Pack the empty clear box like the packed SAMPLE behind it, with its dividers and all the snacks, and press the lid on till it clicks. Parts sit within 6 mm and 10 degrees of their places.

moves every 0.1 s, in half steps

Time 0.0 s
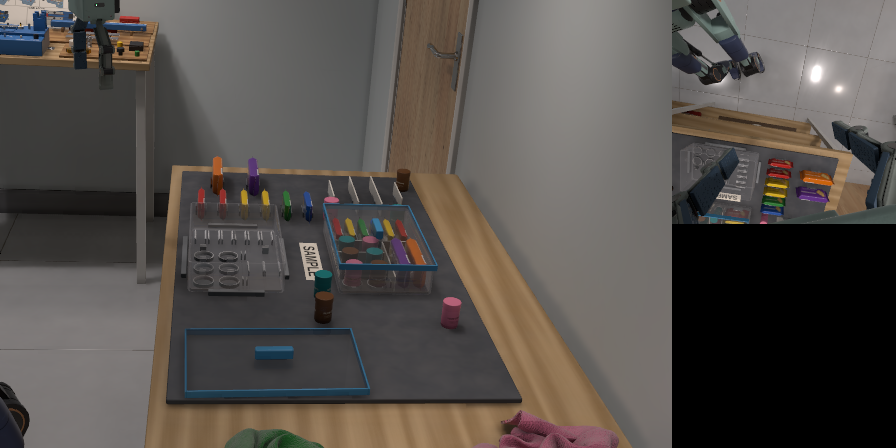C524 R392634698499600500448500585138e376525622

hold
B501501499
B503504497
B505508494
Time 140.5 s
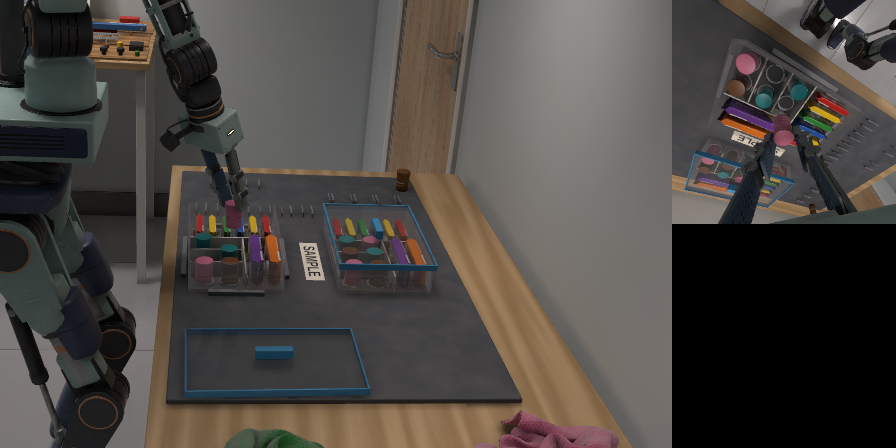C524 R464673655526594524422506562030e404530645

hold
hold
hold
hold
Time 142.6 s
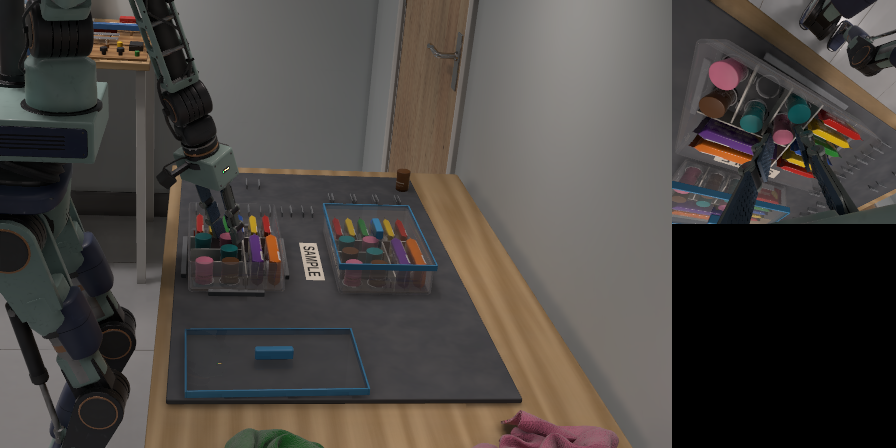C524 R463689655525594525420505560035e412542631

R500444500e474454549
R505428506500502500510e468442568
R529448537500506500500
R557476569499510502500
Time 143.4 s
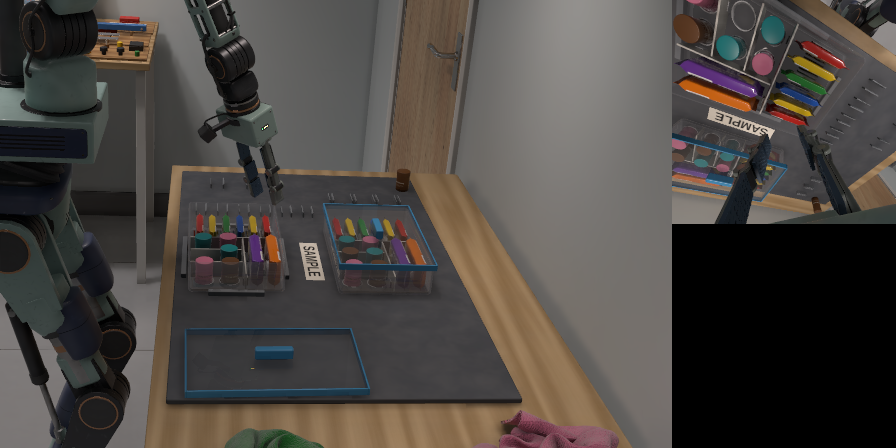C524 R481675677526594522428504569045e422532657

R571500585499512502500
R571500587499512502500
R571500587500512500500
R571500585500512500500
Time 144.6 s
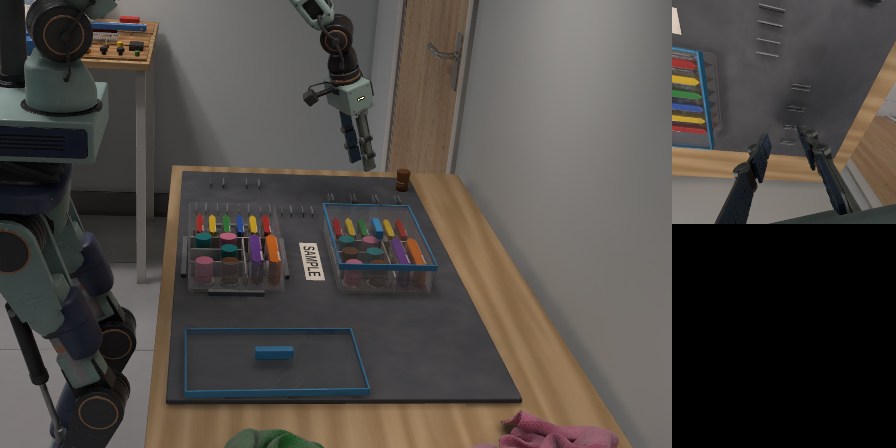C524 R527675731526596515448501586045e444551713

R570500583500512500500
R573502586500512500500
R573510586500512500500
R570518583502512501500
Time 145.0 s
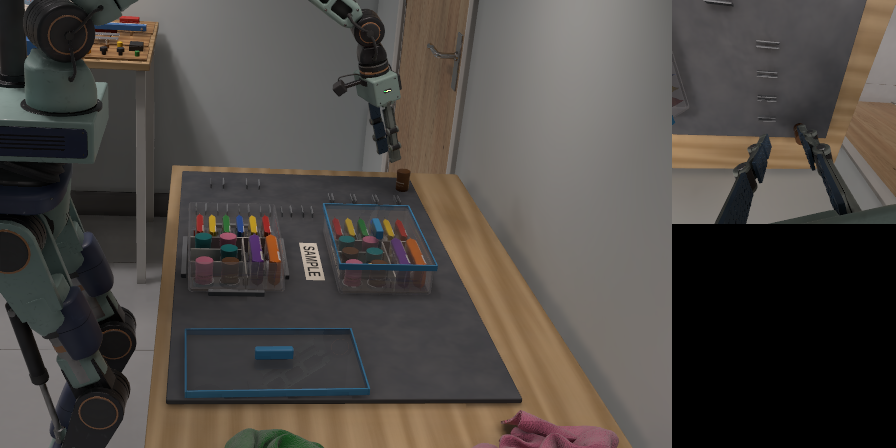C524 R542676750525596511456501590045e450569726

R559534569502510499500
R542544548501508498500
R524530526
hold
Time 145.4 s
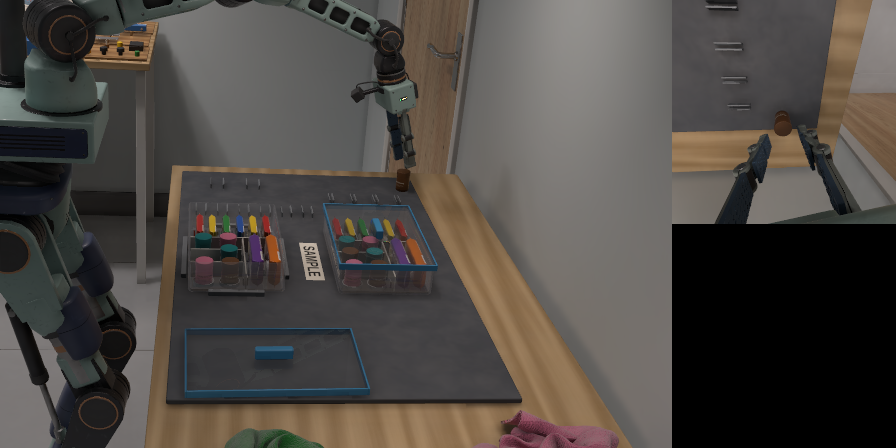C524 R553684763524597509463501593045e456590730

R502498499
hold
R502504501
R502510501
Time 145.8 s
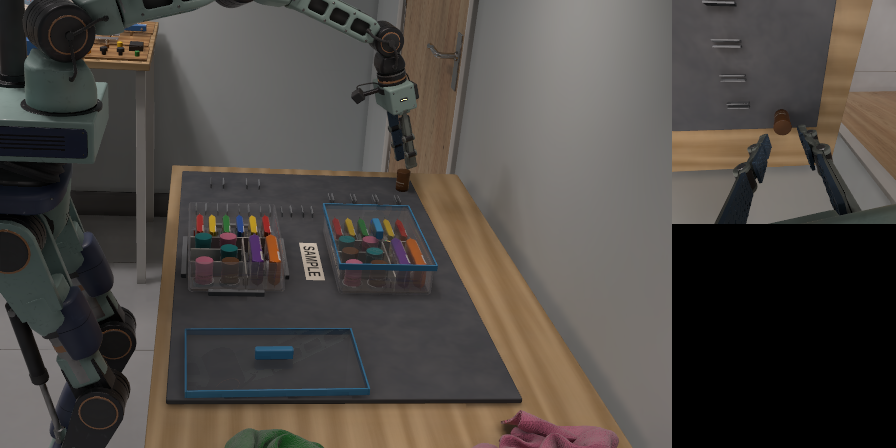C524 R553684763525596510463500593045e456589729

R502520499
R502530499
R502532501
R499522502
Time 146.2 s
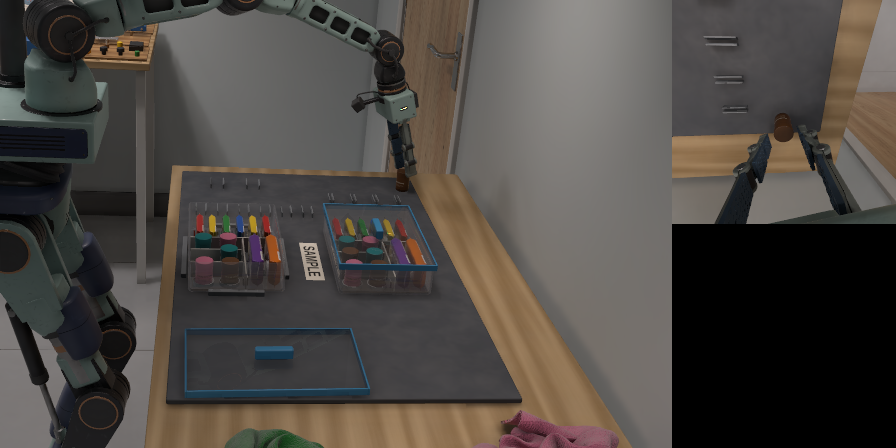C524 R553690763525596510463500593045e457593729

hold
hold
R500498500500500500482
hold
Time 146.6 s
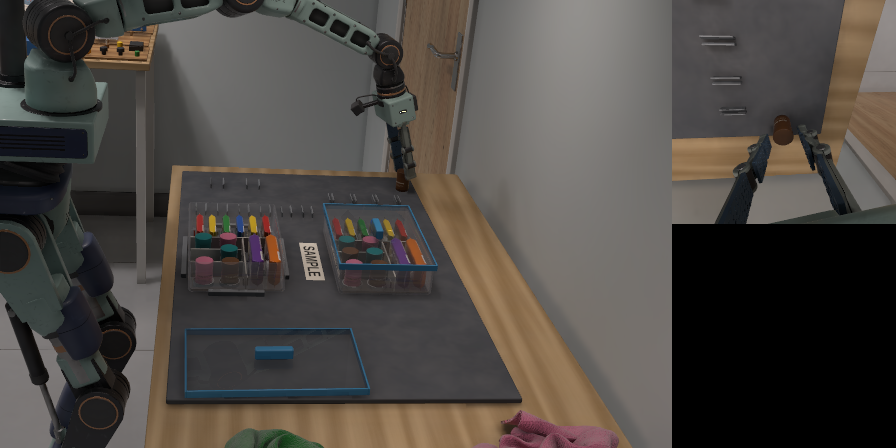C524 R553691763525596510463500593044e457594729

hold
hold
hold
hold
R500488500500500500497
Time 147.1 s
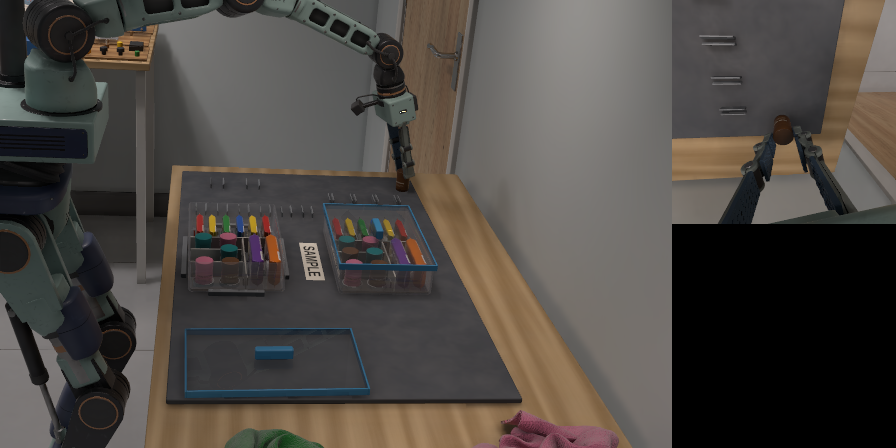C524 R553691763525596510463500593030e457594729

R500468500500500500497
R500434500
R497412495
R477424471e473418500
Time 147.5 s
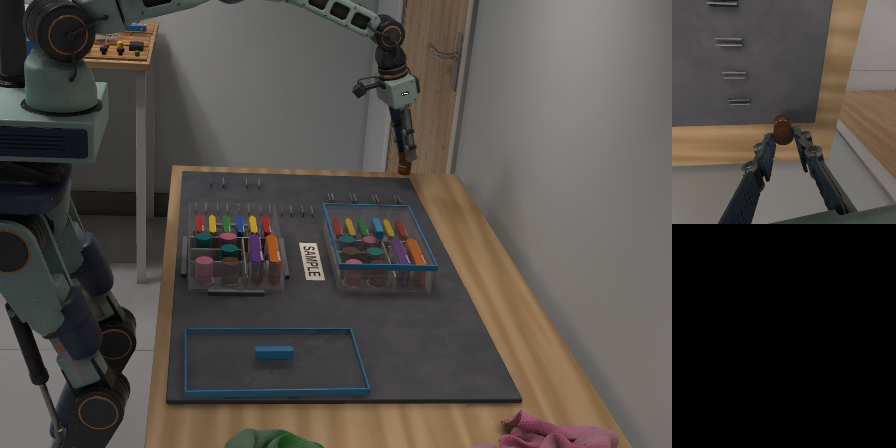C524 R553678763526596510463500593030e456585729

R456446444
R440470426
R435486421
R432498418
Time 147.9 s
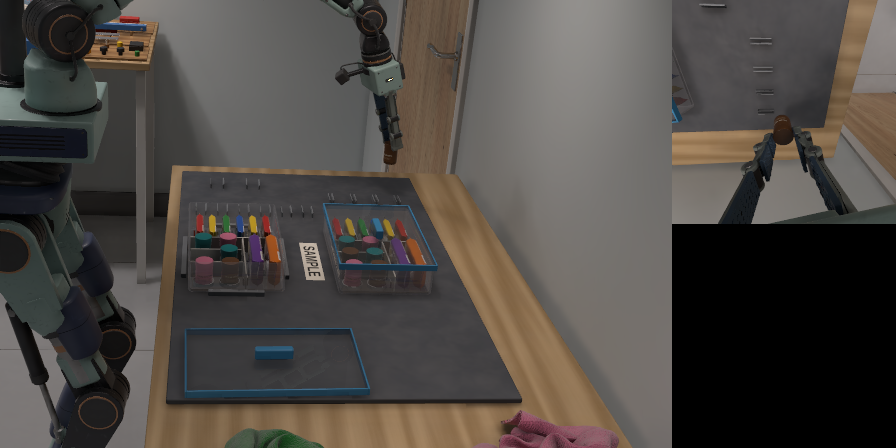C524 R542670749527596511463500593030e447562725

R430500417
R430500417
R434502419
R433502416
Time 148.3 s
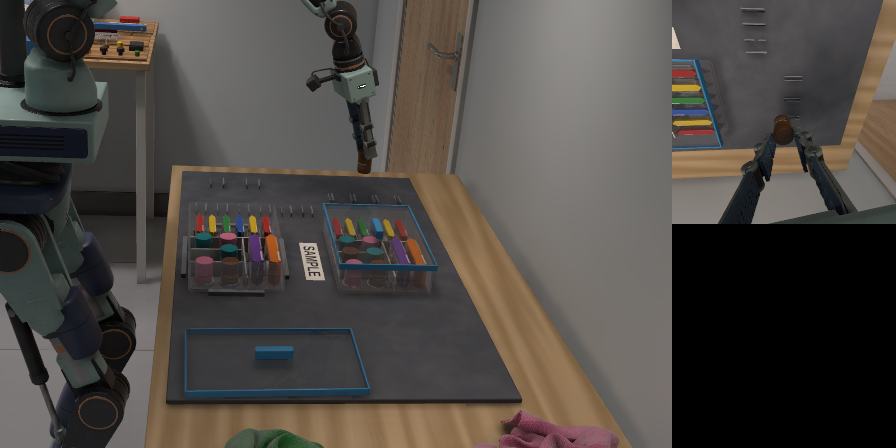C524 R527670731527596510463500593030e440548716

R432500418
R434500419499498502500
R433502416
R433500416
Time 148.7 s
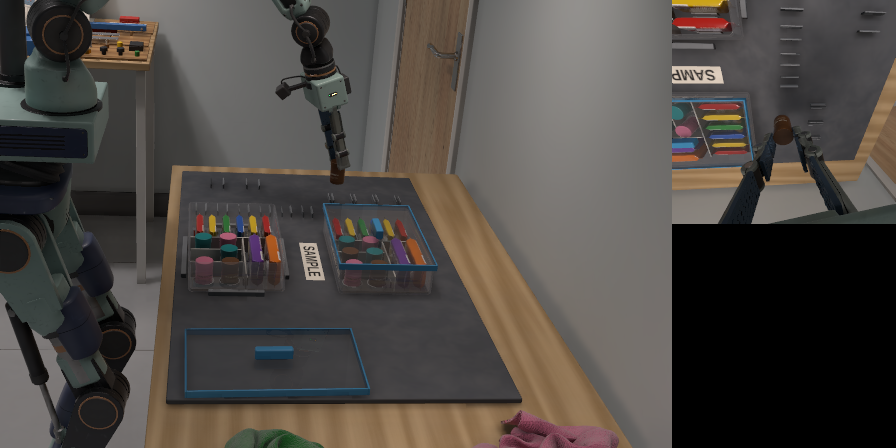C524 R512670712527596510462500593030e434538703

R433500420
R433500420
R436500419e471476450
R434500419
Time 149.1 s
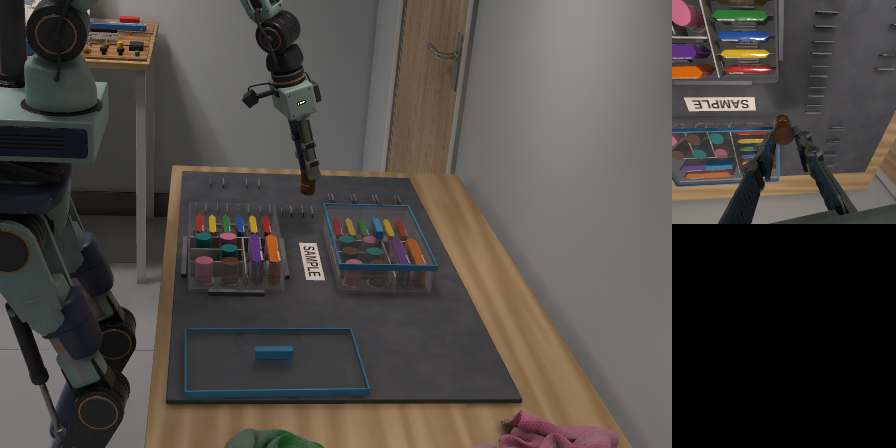C524 R498670694527596510462500593030e428531690

R432502418
R433502420499500502500
R435500421
R434500419
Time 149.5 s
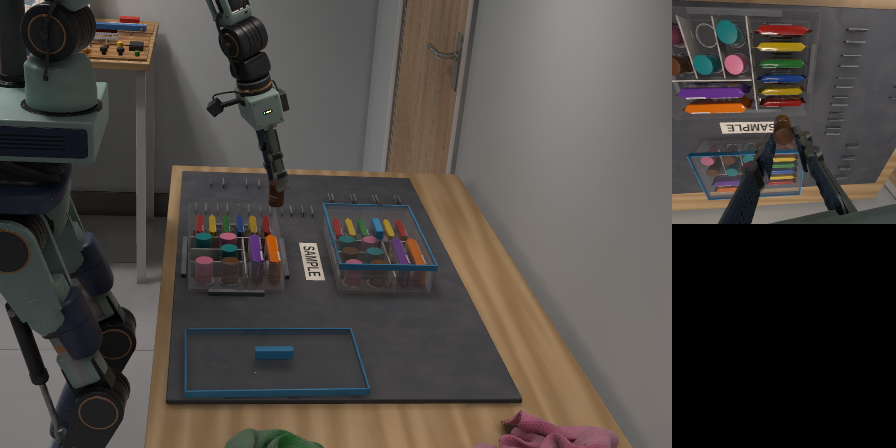C524 R483670676526596510462500593030e420527677

R434502419499498502500
R433502420
R434502419
R432504418
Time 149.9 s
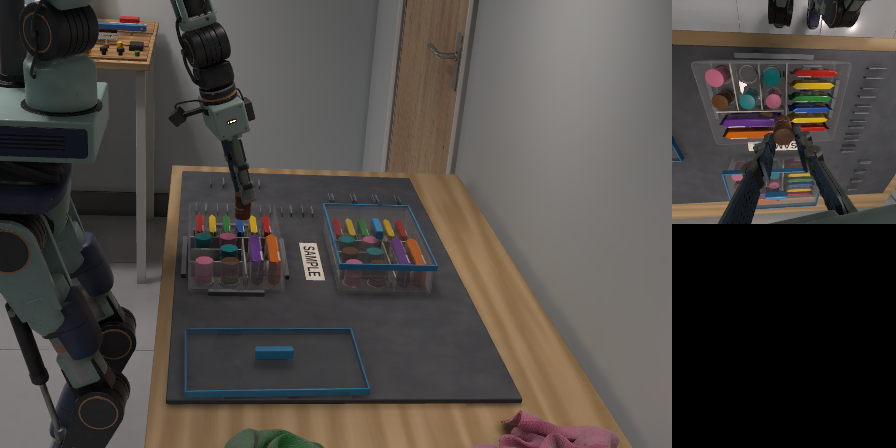C524 R470670661526596511461500592030e411525665

R435506423e476498468
R441512429499500502500e484504468
R453518441
R473514465
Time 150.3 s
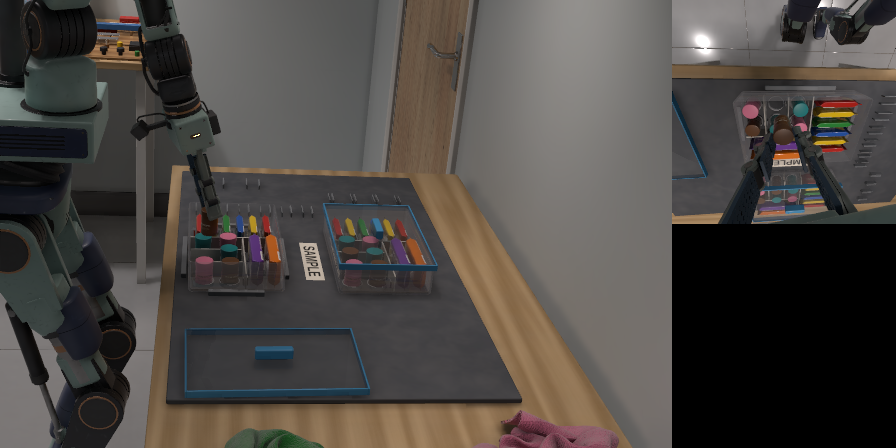C524 R455672643526596511461500592030e406526657

hold
hold
hold
R502530501
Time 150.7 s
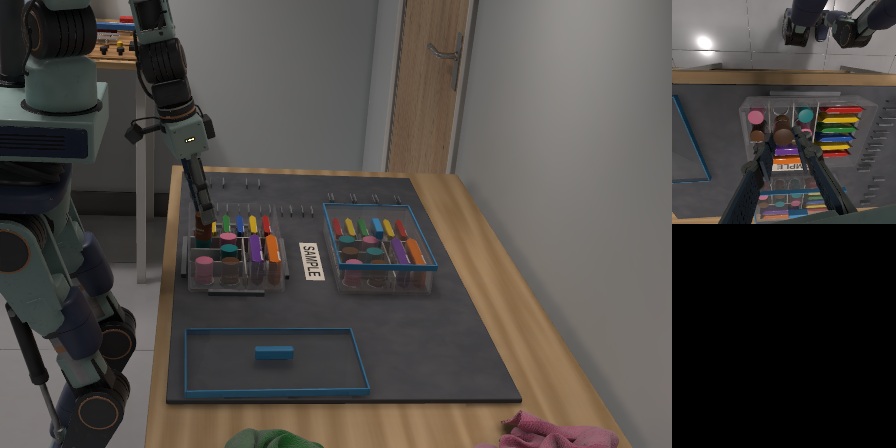C524 R454673641526596510461500592030e406526656

R504560501502500499500
R504568499
R500556500501500498497
R499540502500500500497
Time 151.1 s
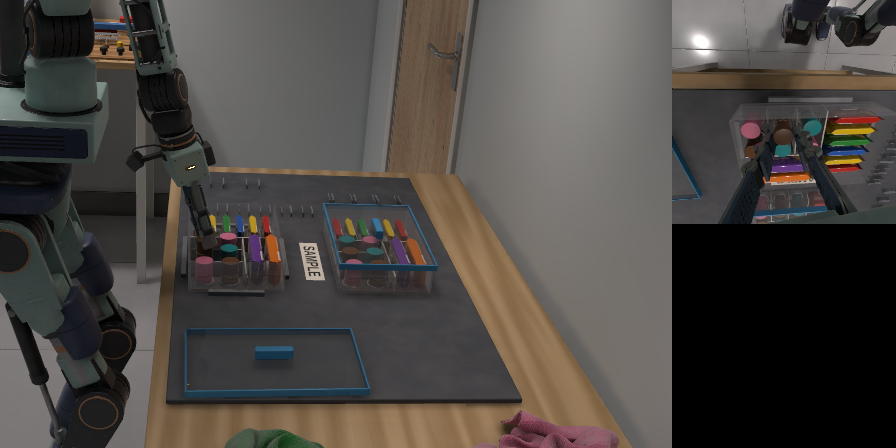C524 R455687641526596511461500592030e409536638

R500526500
R500512500
R500502500
hold
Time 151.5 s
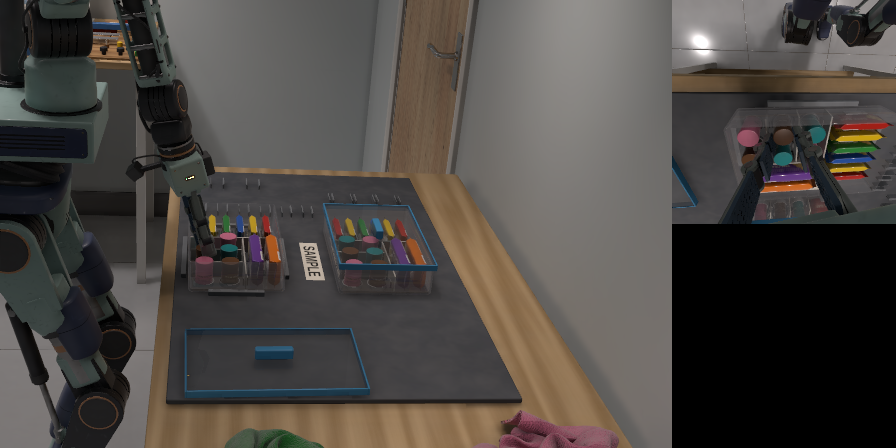C524 R455690641526596511461500592030e409540633

hold
hold
hold
R500502500500500500510
R500502500500500500505
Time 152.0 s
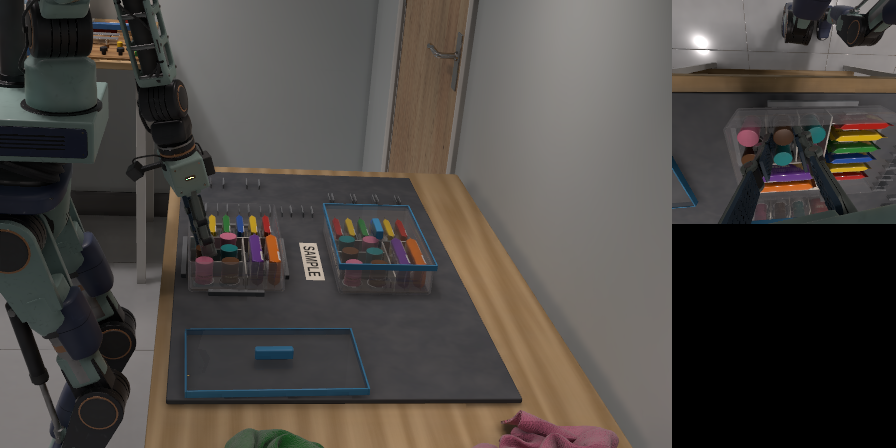C524 R455690641526596511461499592034e409540633

hold
hold
R500492500
R500478500
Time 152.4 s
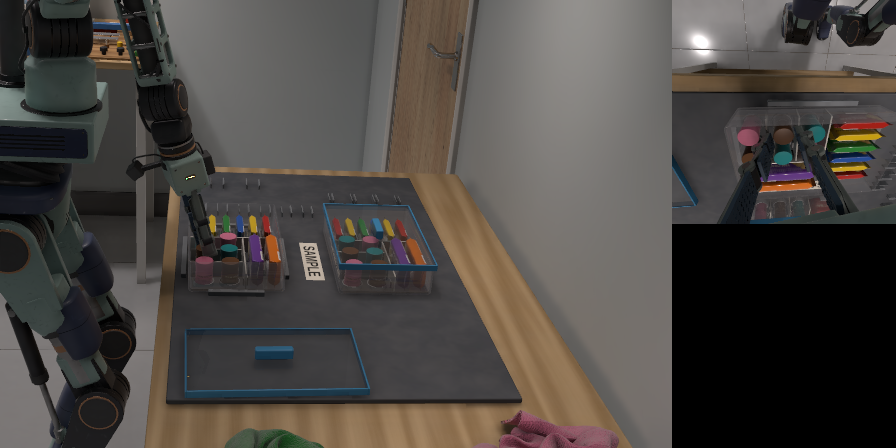C524 R455689641526596511461499592036e409539634

R500456500
R500432500
R510434480498502501494
R529462444498506506500
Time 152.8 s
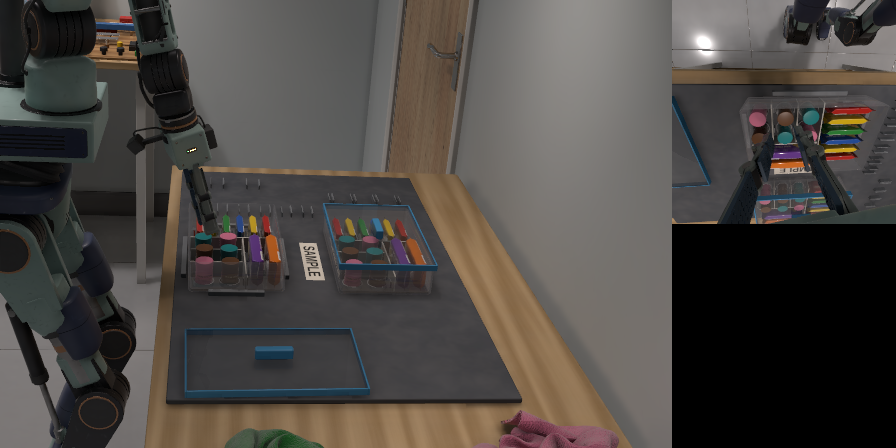C524 R456677640526596510462500592034e409529651

R543490417499508510500
R547500408497510512500
R547500409495510509500
R545500409495508509500
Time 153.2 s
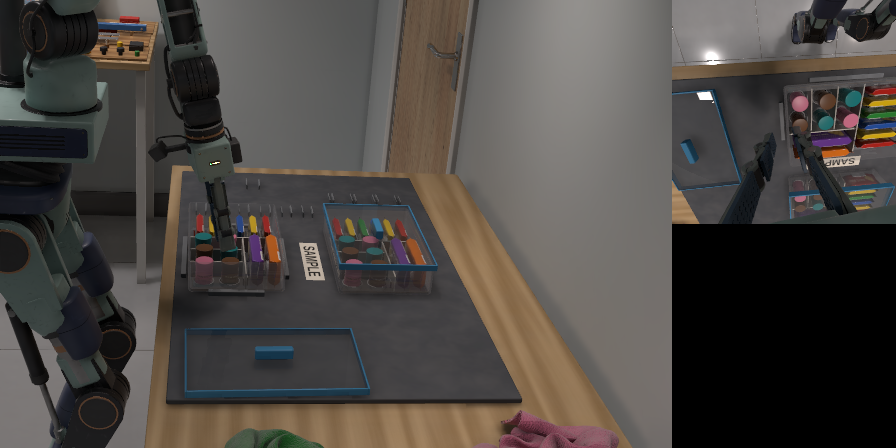C524 R467675618518598507469499595030e420534652

R545500409495508509500
R547500408495510509500
R547500409495510509500
R544502411495510509500
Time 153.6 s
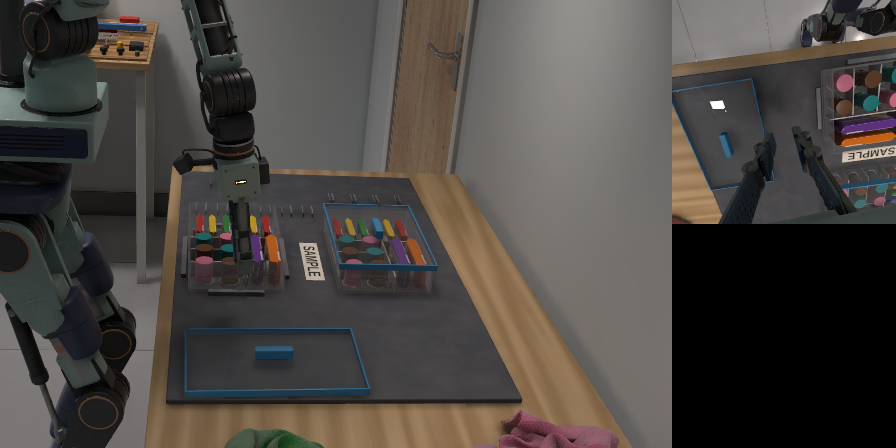C524 R477675598511599504475498597030e432543648

R544502411495510509500
R546506411495508509500
R546514411496508507500e547576468
R544524413496508507500
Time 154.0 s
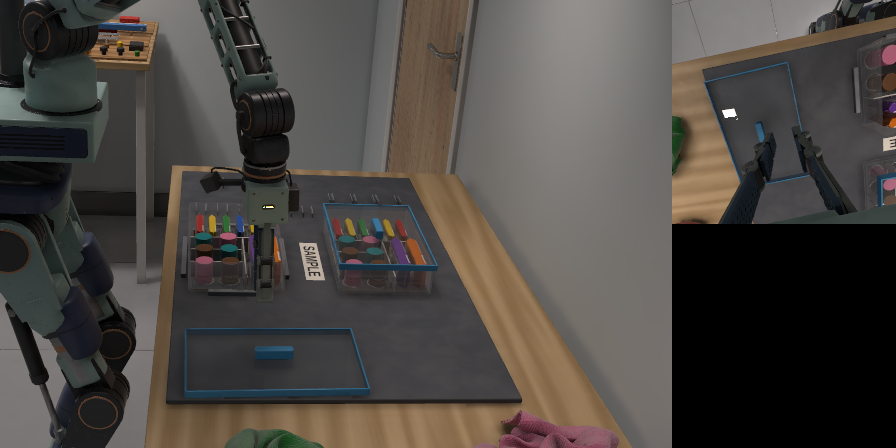C524 R486678578503600502482499598030e442559641

R538538428496508507500
R527554450
R515548469496502501500
R506524487
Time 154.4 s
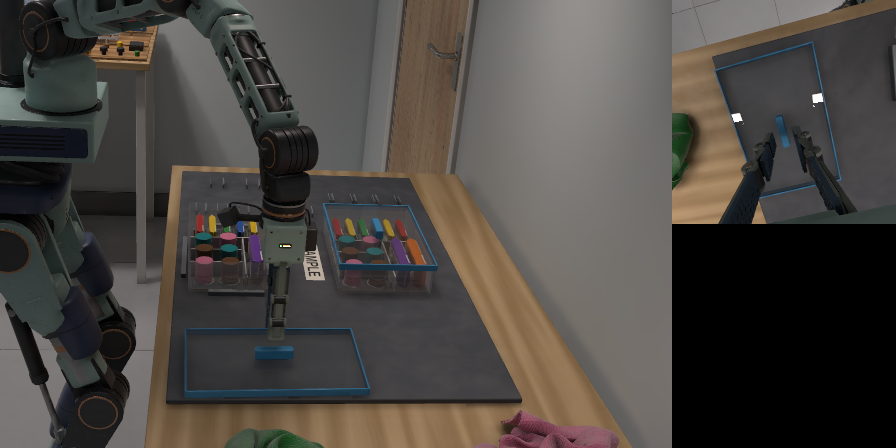C524 R491687569499600500486499599030e448576633

hold
hold
hold
R502516499
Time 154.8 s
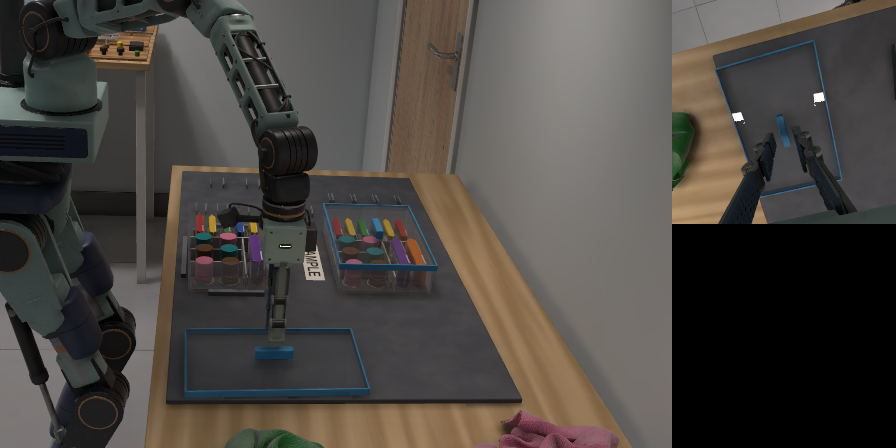C524 R491687569500600500485500599030e448576633

R504534499
R502546499
R501544498
R500530500
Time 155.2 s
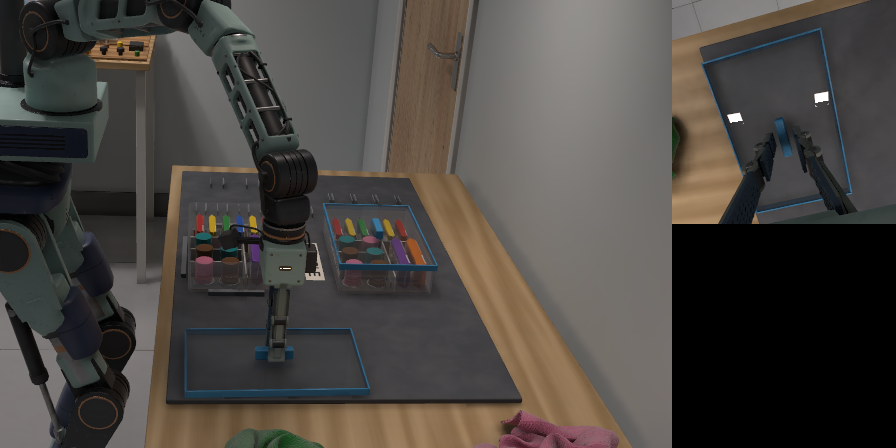C524 R492696568500600500485500599030e449582632

hold
hold
R500498500500500500477
hold
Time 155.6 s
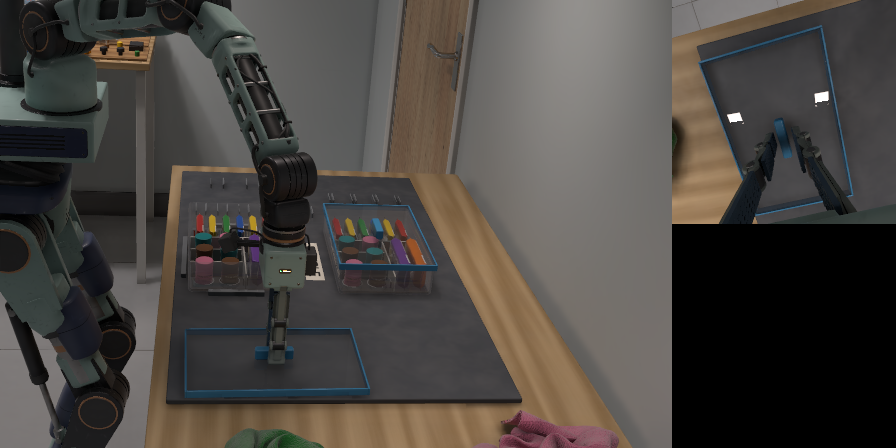C524 R492697568500600500485500599023e449583631

hold
hold
hold
hold
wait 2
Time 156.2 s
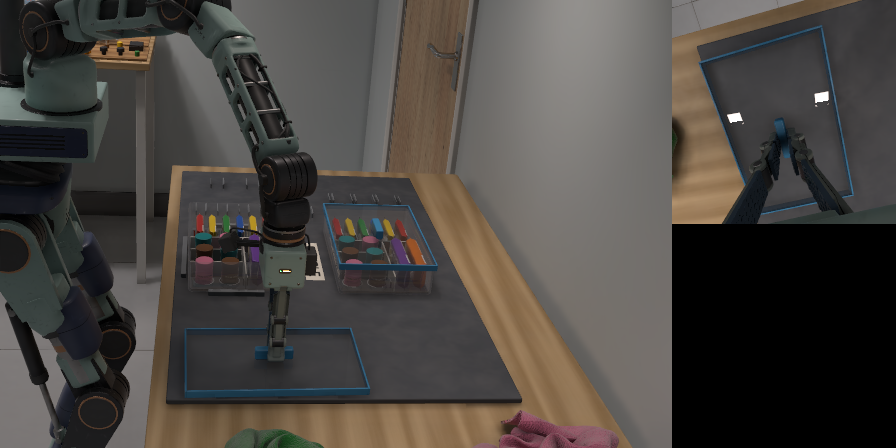C524 R492697568500600500485500599013e449583631

R500486500
R500468500
R500436500
R496414505500498500500
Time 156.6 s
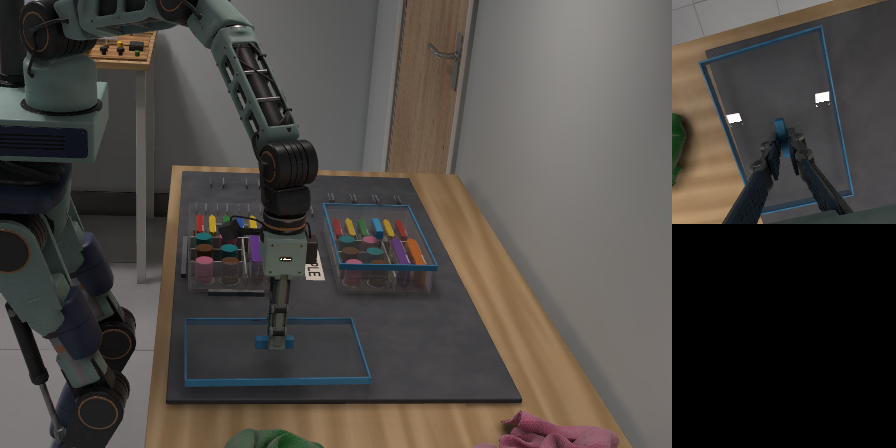C524 R492690568500600500485500599013e448578633

R492416529502486501500
R486442556502474501500
R484468570499466502500
R479482573501462502500
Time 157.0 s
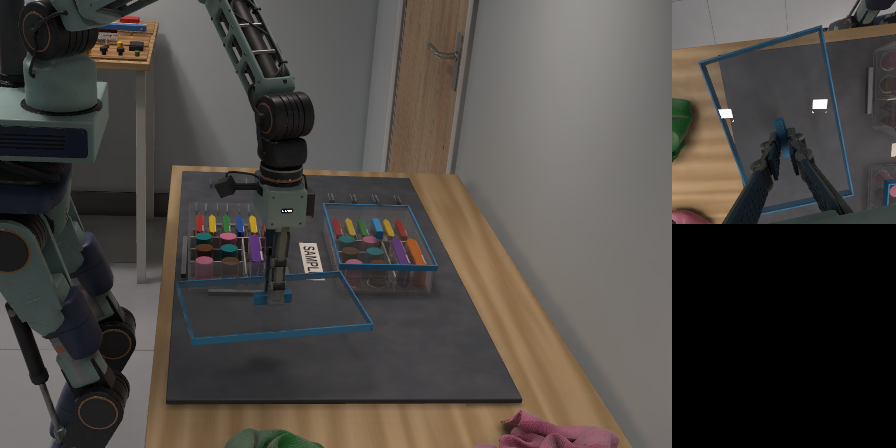C524 R489676578500600499469501595013e444562640

R478492575502462501500e486450540
R480496575502462501500
R480498577501462502500
R480498575501462502500
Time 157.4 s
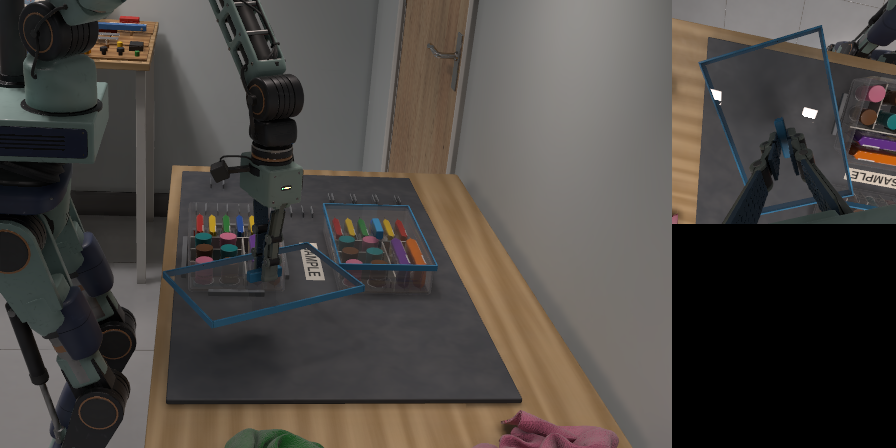C524 R485675593501600500446501584013e441551649

R480500575502462501500
R481500574500462500500
R481500574500464500500
R480498575502462501500
